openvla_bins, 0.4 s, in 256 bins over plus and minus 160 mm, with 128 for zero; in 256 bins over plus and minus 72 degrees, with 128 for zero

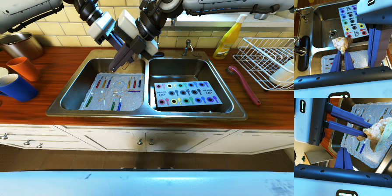R -127 -116 368, -71 42 57, 70 32 64, 1. L -71 -175 433, 57 51 64, -2 80 -61, 11. Base. Head 0 52. Camera 489, 0 -62 -79

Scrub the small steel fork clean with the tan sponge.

128 128 128 128 128 128 0 116 120 119 128 128 128 15 128 128 128 128 128
